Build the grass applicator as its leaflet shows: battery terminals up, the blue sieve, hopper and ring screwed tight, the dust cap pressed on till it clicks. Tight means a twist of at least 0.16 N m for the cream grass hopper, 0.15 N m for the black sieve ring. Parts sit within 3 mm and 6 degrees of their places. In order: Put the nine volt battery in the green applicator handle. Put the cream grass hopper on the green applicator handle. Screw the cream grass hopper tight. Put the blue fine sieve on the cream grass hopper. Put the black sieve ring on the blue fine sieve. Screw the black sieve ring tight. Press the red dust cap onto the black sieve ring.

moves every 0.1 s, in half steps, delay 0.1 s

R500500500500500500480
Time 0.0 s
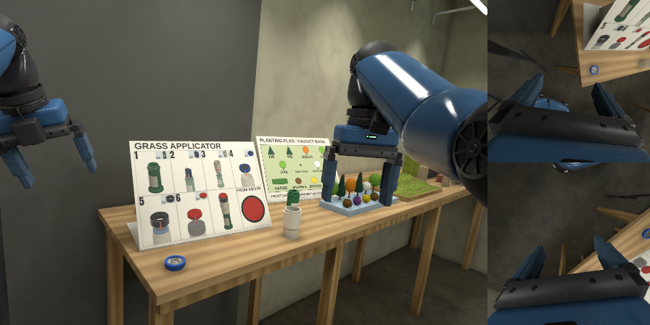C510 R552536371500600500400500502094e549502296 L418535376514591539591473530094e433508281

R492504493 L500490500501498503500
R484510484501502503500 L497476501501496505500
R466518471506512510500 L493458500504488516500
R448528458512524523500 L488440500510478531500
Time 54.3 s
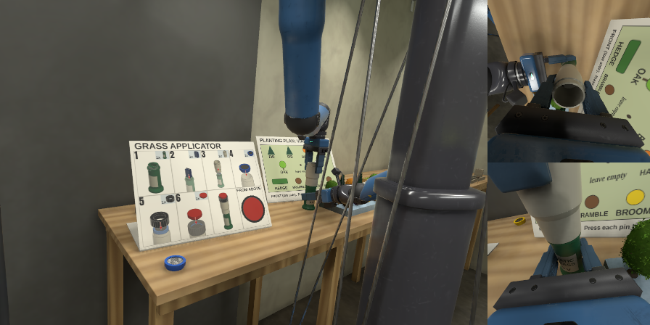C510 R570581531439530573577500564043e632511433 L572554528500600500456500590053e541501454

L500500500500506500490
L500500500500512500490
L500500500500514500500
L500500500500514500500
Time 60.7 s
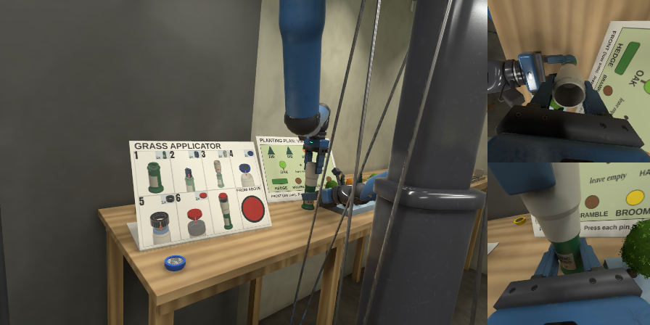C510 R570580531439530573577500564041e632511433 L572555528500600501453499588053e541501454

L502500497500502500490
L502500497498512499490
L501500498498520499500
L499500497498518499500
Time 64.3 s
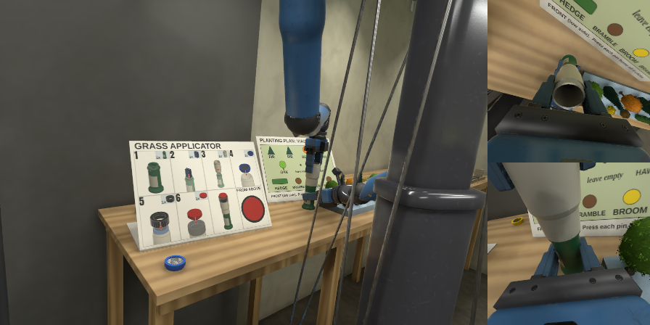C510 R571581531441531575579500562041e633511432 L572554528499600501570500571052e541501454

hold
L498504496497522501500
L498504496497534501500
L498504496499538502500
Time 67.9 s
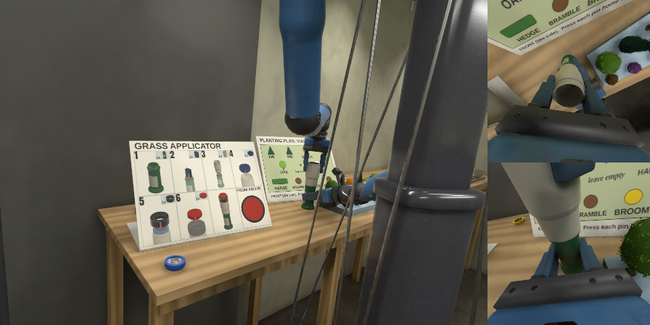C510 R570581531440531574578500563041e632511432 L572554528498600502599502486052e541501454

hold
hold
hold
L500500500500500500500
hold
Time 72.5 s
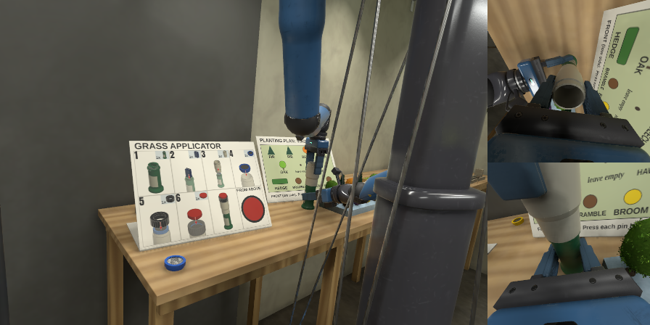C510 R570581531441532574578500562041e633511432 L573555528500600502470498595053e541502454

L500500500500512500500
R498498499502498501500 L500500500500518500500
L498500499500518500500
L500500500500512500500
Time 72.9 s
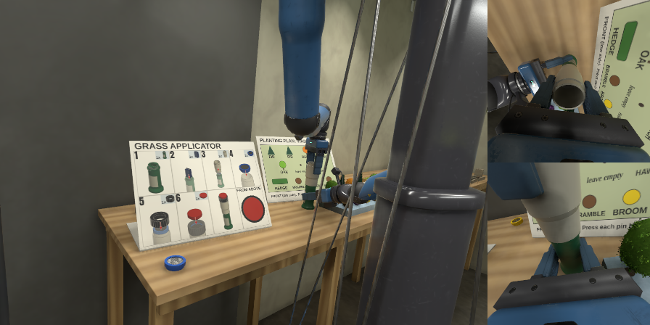C510 R571580532442532575579499561041e633511432 L573555528500600502479498598053e541502454

R498500496
hold
hold
L499500497500506500515
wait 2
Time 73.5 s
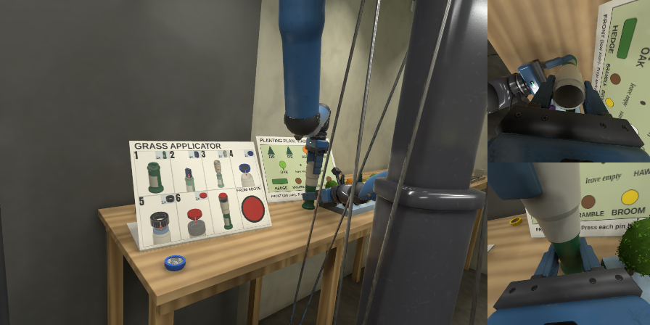C510 R571580532443532576579499561041e633511432 L573555528500600503480498598053e541502453

hold
L498500499
hold
L500490500
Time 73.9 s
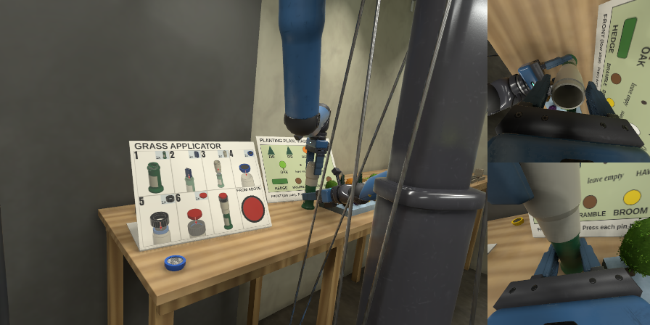C510 R570580531441531575578499562041e632511432 L573555528500600502482498598068e541502453

L500472500502500501500
L497448494507494500506
L493424484515484497500
L489428459517472494500
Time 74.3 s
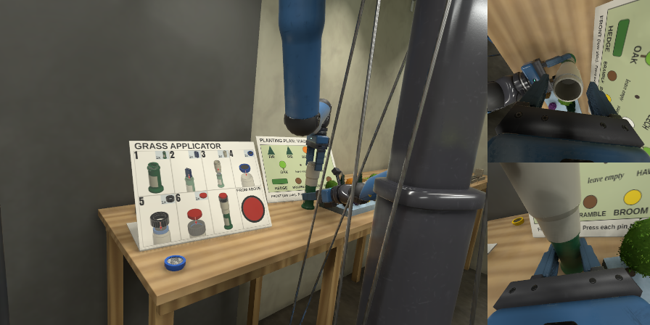C510 R570580531441531574578499562041e633511432 L572547527500600507479494597074e540503450

L488454424514460487500
L489492399507454483500
L490526388496456484500
L489548387487458483500
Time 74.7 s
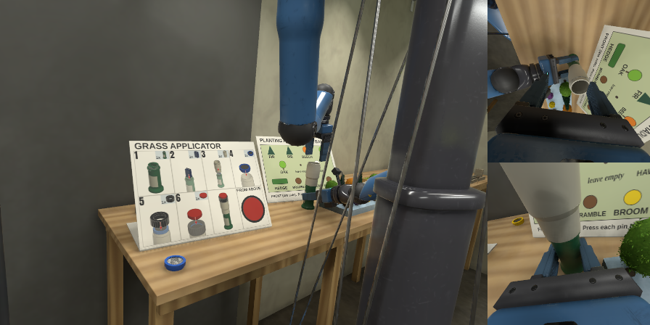C510 R570580531441531575578499562041e632511432 L570539510506598516450489586074e532510431

L488558389481460485500
L483562393479460488500
L478564397479458493500
L472568401477460496500
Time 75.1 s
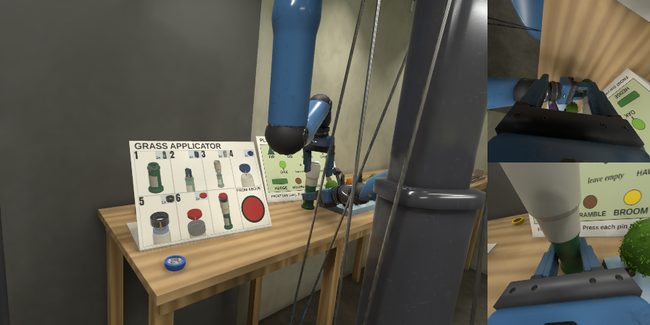C510 R570580531441531575578499562041e632511432 L566552486513599506425506566074e522511411

L464572406475462499500
L453572413475462507500
L441570418477464512500
L427564423477468519500
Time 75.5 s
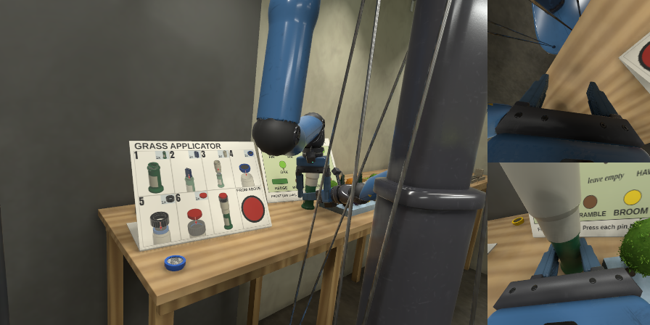C510 R570580531441531575578499562041e632511432 L557568466511599492409513539074e515509397

L414554430476470525500
L401540436479472529500
L391524442481474533500
L387508449482474536500
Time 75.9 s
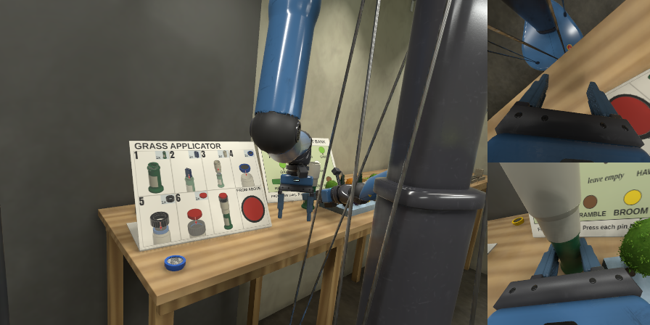C510 R570580531441531575578499562041e632511432 L537579450496597476401499516074e517507389

L383494456483472534500
L380484461484472532500
L381476466483472529500
L382468469483472525500
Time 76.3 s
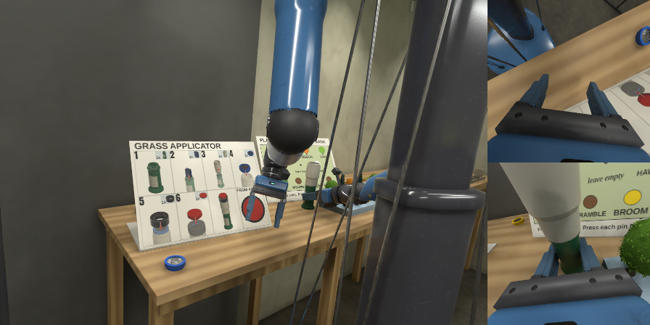C510 R570580531441531575578499562041e632511432 L511578441480590461403477496074e527506387

L383464470484472521500
L387462467483474518500
L388462466481478512500
L390464458481478501500
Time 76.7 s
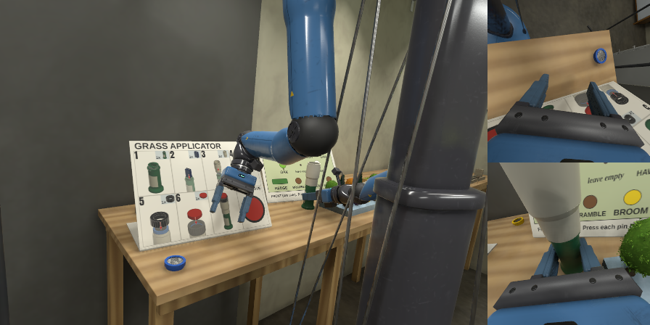C510 R570580531441531575578499562041e633511432 L487570433479581446409463479074e536509398

L396470447483478490500
L414484437492474482500
L439504426506468473500
L460522422518466469500
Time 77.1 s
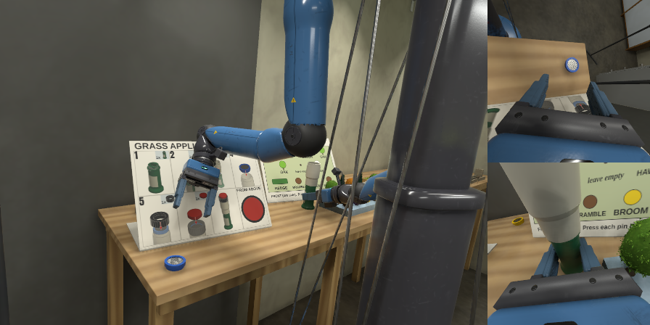C510 R570580531441531574578499562041e633511432 L467566421500578438411471464074e531511413

L484540424525464468500
L499548433525466473500
L505544455516478484500
L504532477508490493500
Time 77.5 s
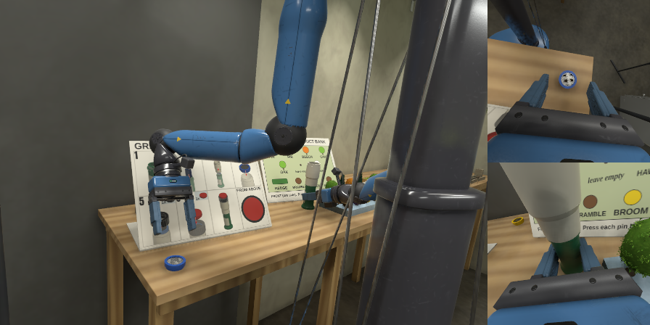C510 R570580531441531575578499562041e633511432 L464576405533584456421499439074e522511417

L502514492
hold
hold
hold
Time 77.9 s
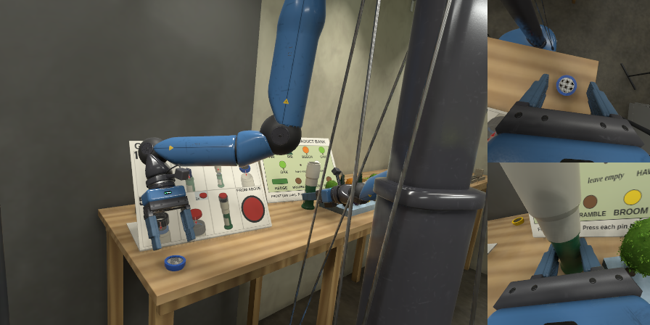C510 R570580531441531575578499562041e633511432 L465579403535584459422501437074e522511417

hold
hold
hold
R500500500500500500514 L500512500
R500500500500500500511 L503524499498498499500
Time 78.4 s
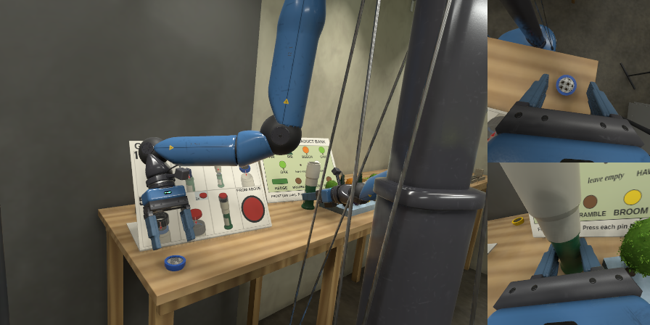C510 R570580531441531575578499562041e633511432 L465580403535584458422501437074e521511417

L505532496497496501500
L506536494
L507532492
L506522494
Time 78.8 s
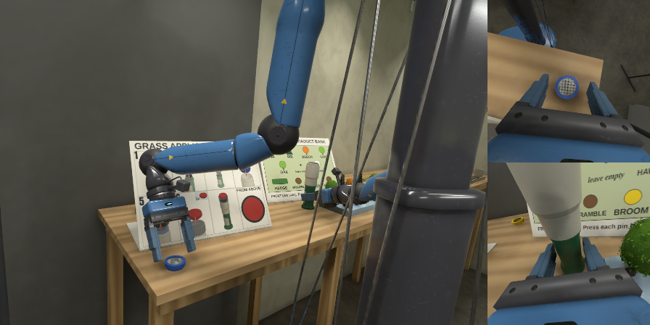C510 R570581531441531575578499562052e632511432 L466588402536583458423500436074e520511417

L504510498
hold
L500500500
R500498500500500500460 L500500500500500500460
R500498500500500500460 L500500500500500500460
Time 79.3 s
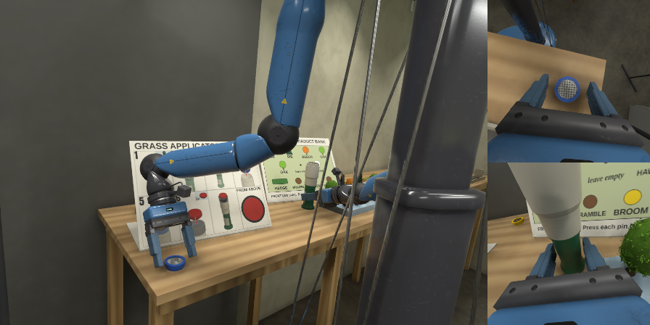C510 R570581531441531575578499562052e633511432 L467588402535584458423500436074e520511417

R500500500500500500460 L500500500500500500460
L500500500500500500460
L500500500500500500460
R500500500500500500460 L500500500500500500490
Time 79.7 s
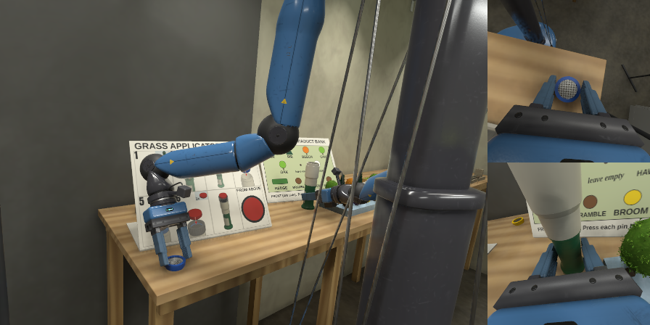C510 R570580531441531575578499562041e632511432 L467588402535584458423500436047e520511417

R500500500500500500490 L500500500500500500490
R500500500500500500490 L500500500500500500490
R500500500500500500490
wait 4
L497482501499502502500
L494460506498504503500
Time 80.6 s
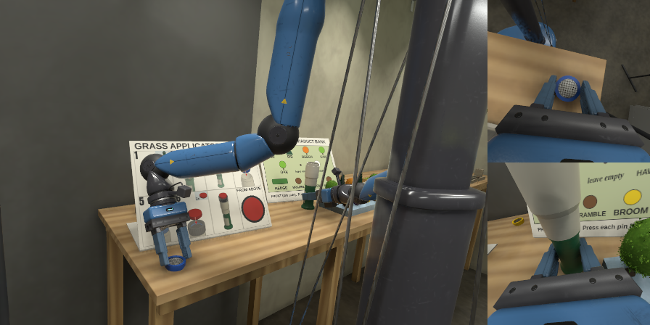C510 R570580531441531575578500562041e632511432 L467588402535584458423500436047e521511417

L486436517493510508500
L473420531487520515500
L462410545479530525500
L459408559473536531500
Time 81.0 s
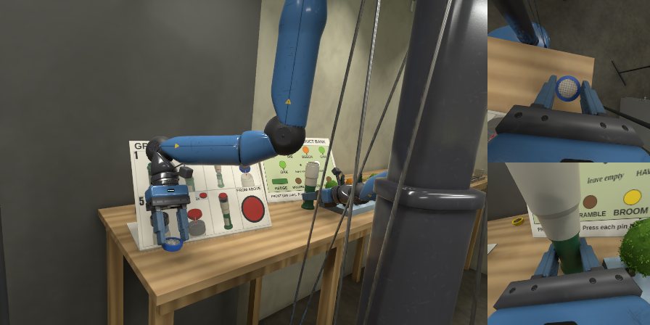C510 R570580531441531575578500562041e632511432 L462573407522583448417488446047e526511416

L474416573469540538500
L500428581473544540500
L536456583489546531500
L570486579505546515500
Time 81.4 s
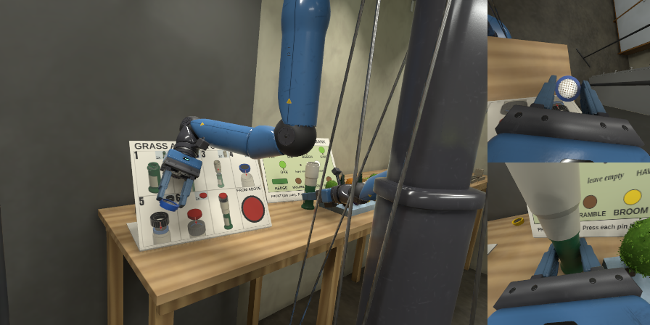C510 R570580531441531575578500562041e632511432 L459556423480571433413456479047e532511409

L591506571517548498500
L600516567521548487500
L604520564522550478500
L607518564520552473500
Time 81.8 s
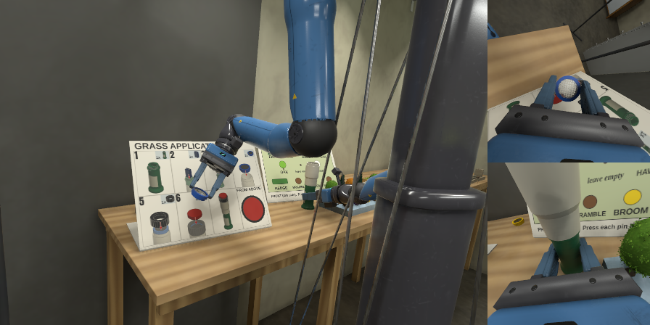C510 R570580531441531575578500562041e632511433 L479557439461579453409458506047e534507392

L608512565519554472500
L610508566518556469500
L612502567516558468500
L611496571516562468500
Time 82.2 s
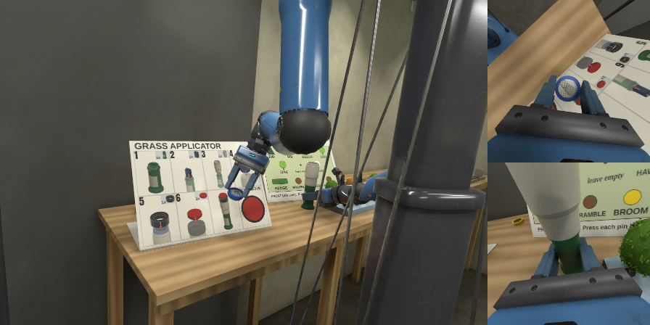C510 R570580531441531575578500562041e632511432 L503559453464591480412474540047e523505384

L609488572516568468500
L607478575518574469500
L601468577518582473500
L597462576517590478500
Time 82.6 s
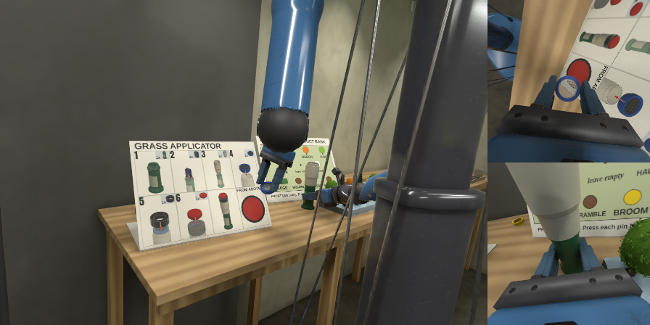C510 R570580531441531575578500562041e632511432 L526555468482598507440484578047e517507389

L588460576519596488500
L578460573519600499500
L571462569520600509500
L565466567521600516500
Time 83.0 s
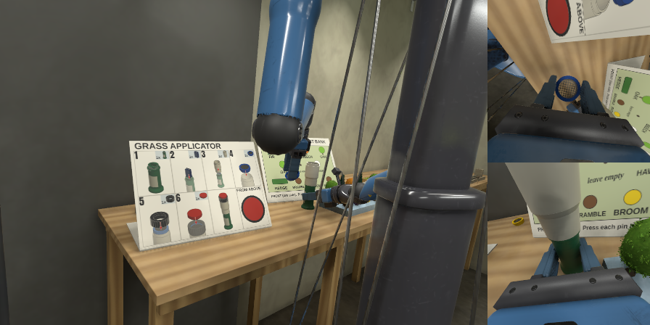C510 R570580531441531575578500562041e632511432 L545546484500597526506474596047e517509398

L563470566523598525500
L561474567523596532500
L557478570525592537500
L556482571525590540500
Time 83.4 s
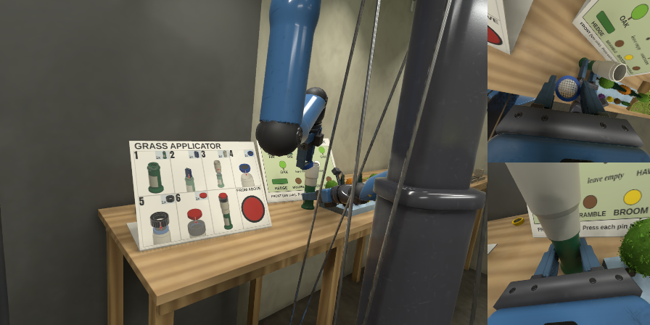C510 R570580531441531575578500562041e632511432 L558540499504592540574470560047e521511410

L551486568524584542500
L543488562521574540500
L530492547516556532500
L518494529510536522500
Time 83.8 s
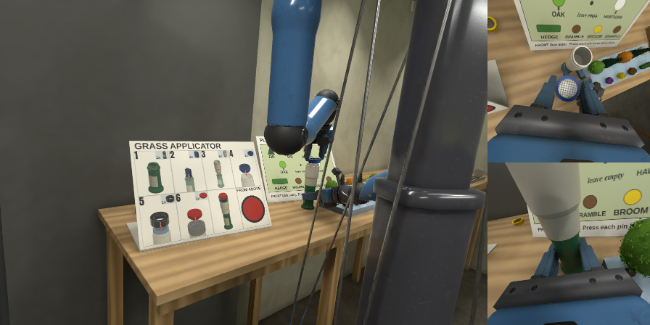C510 R570580531441531574578500562041e632511432 L570537515505585553600495499047e526511419

L508498514506518510500
hold
hold
hold
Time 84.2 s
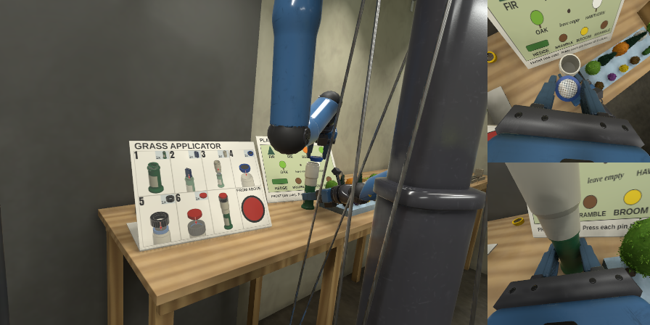C510 R570580531441531574578500562041e632511432 L571537516505584554600500491046e527511420

hold
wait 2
L501500514
L502502529
L504504546502500501500
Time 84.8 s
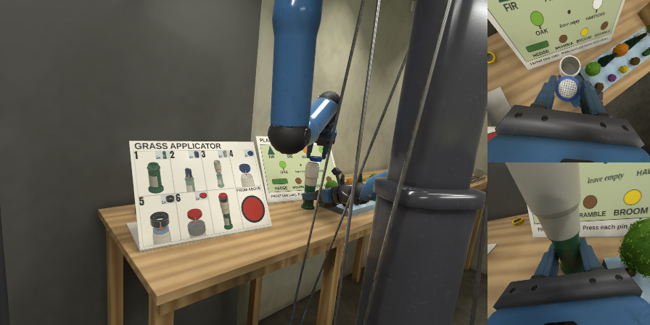C510 R570580531441531575578500562041e632511432 L571538521505584554600500491046e528511422

L504504558
L505510551
L504516537
L501516519
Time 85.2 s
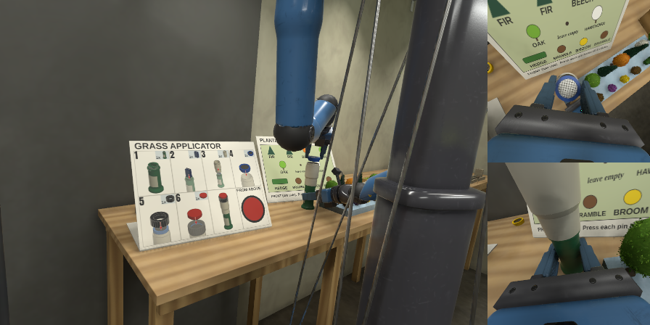C510 R570580531441531574578500562041e632511432 L572540530505584555600500491046e532510430

L500514504
L499514497
L499512497
L500508500
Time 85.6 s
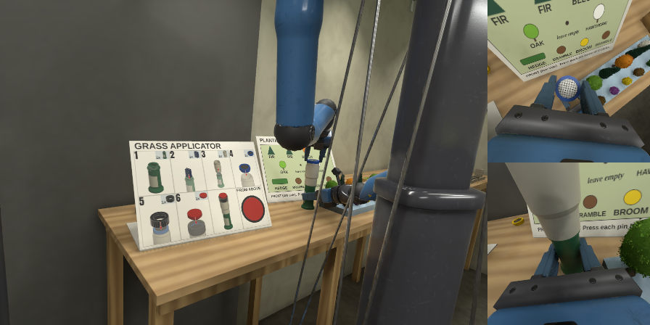C510 R570580531441531575578500562041e632511432 L572543531505583555600500491046e532510430

hold
hold
L500500500
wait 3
L500500500500500500517
hold
hold
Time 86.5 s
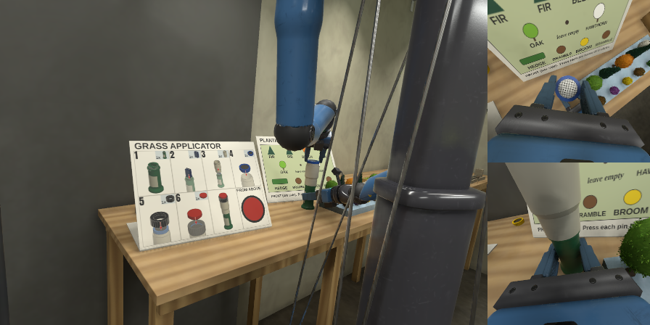C510 R570580531441531574578500562041e632511432 L572543531505583555600500491046e532510430

hold
hold
hold
L500498500
L495488497
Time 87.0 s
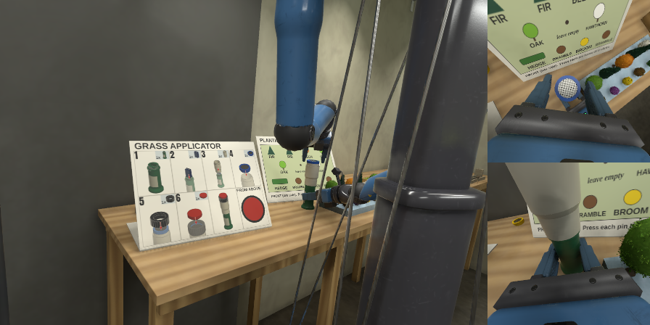C510 R570580531441531574578500562041e632511432 L572543531505583555600500491063e532510430

L486474492500500500520
L462464490498498499500
L431458492497494498500
L405464496494486494500
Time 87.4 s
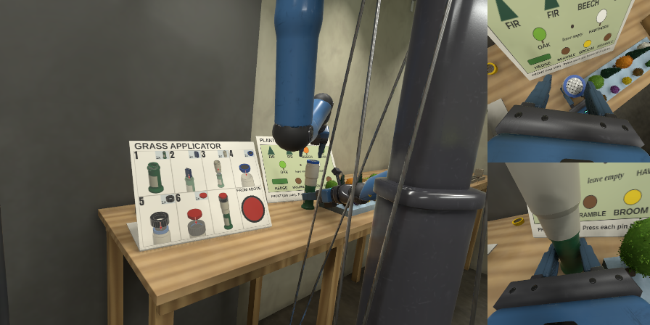C510 R570580531441531574578500562041e632511432 L563536529504584554600499493063e530510428

L391478497490478490500
L382490497484466484500
L379496497480456479500
L380502496478446478500
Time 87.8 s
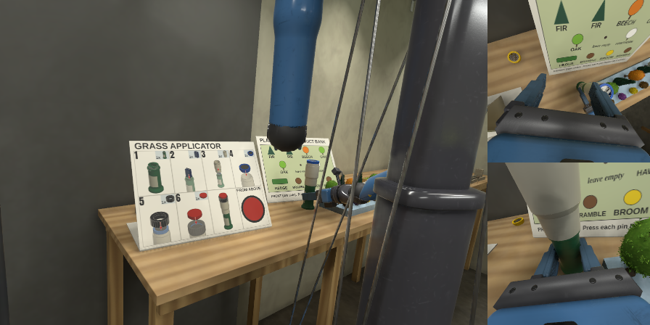C510 R570580531441531575578500562041e632511432 L538533528503589545598488518083e526510429

L380506491477440480500
L382510485477436480500
L382514481478432483500
L383518474478432485500
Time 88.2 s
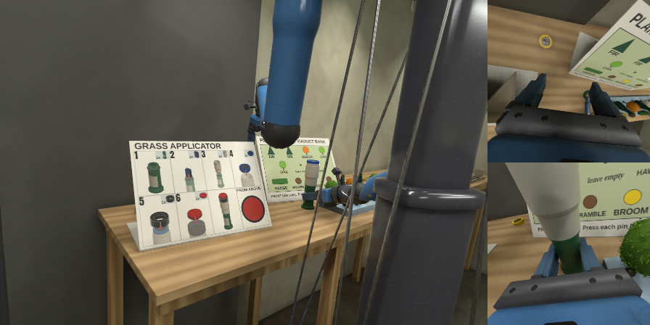C510 R570580531441531574578500562041e632511432 L512535525500595530575480563083e522509435

L384522468479432488500
L388526461480430491500
L390528455482428492500
L393532453482428494500
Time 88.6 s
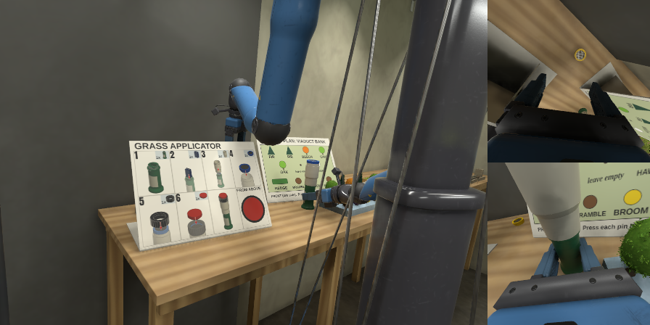C510 R570580531441531574578500562041e632511432 L487540517497599515531487594083e516508438

L394536448483426497500
L396538447483426502500
L397538450485426503500
L397540450485424505500
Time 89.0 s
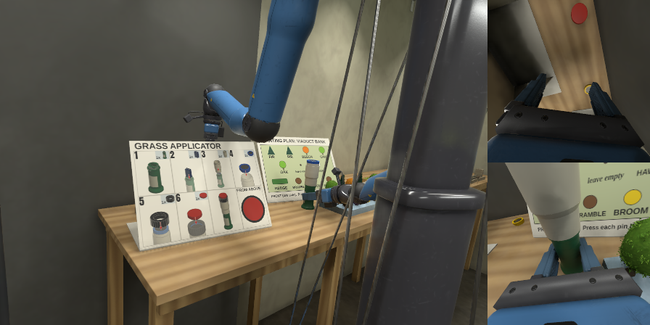C510 R570580531441531574578500562041e632511432 L464548506494600500476499597083e509507440

L395540449486424508500
L399544451487426511500
L398546453489428512500
L400550457490438513500
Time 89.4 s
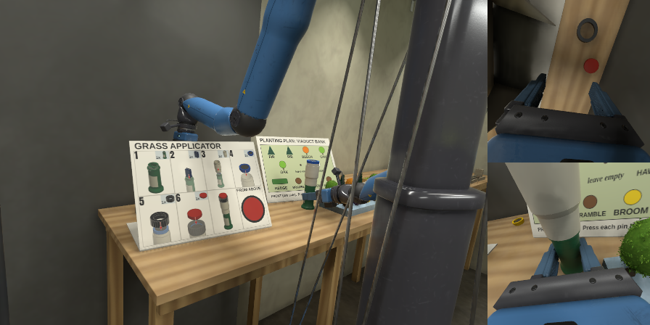C510 R570580531441531574578500562041e632511432 L442558495492599486427504569083e500503444

L404556459493450512500
L415562463497466510500
L428564468498480508500
L451556477
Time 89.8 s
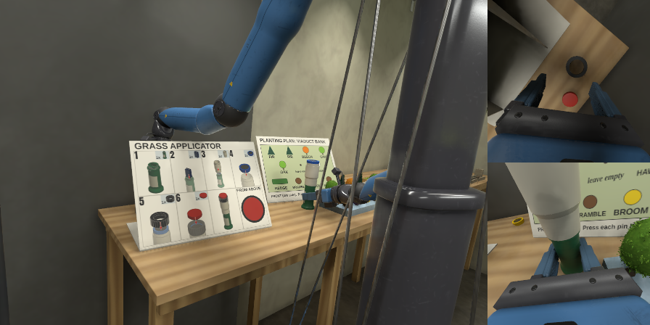C510 R570580531441531574578500562041e633511432 L423572487491598480411501546083e488497448

L476542489
L493526496
hold
L500500500500500500500
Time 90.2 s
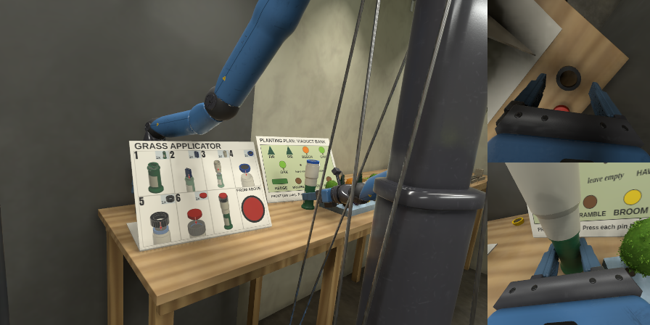C510 R570580531441531574578500562041e632511432 L420578485490597480411501545083e484495449

hold
hold
hold
hold
L499512502
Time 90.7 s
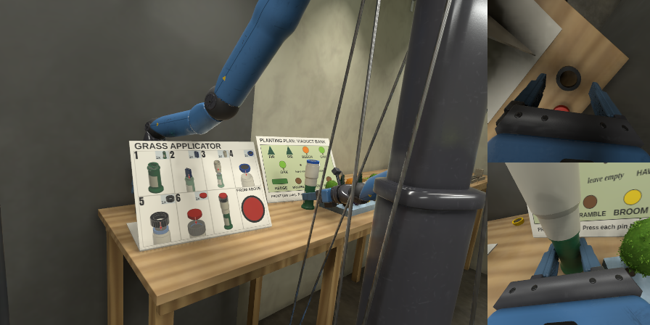C510 R570580531441531574578500562041e632511432 L419578485490597480411501545083e484495449

L497526501
L497540498
L498546496501500503500
L498538496
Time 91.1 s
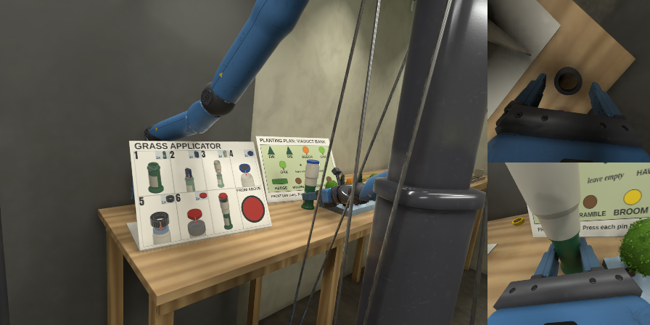C510 R570580531441531574578500562041e632511432 L419586485490597480411500545083e480491452

L499526497
L498512499
hold
hold
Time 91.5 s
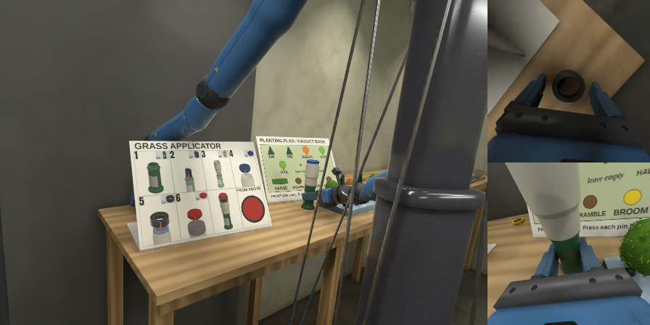C510 R570580531441531574578500562041e632511432 L419589484489597480411499545083e477488454

L500500500500500500460
L500500500500500500460
L500500500500500500460
hold
L500500500500500500460
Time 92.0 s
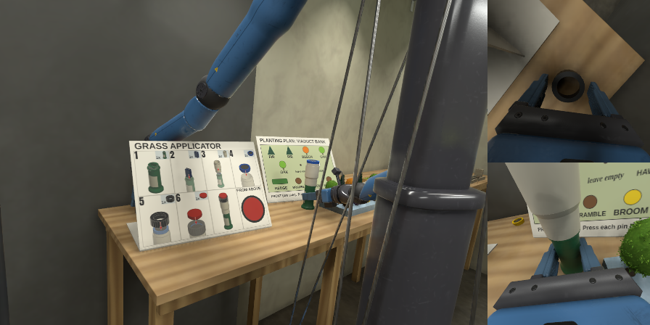C510 R570580531441531574578500562041e632511432 L419590484489597480411499545062e477488454

L500500500500500500460
L500500500500500500490
L500500500500500500490
L500500500500500500490
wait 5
L501482498499500497500
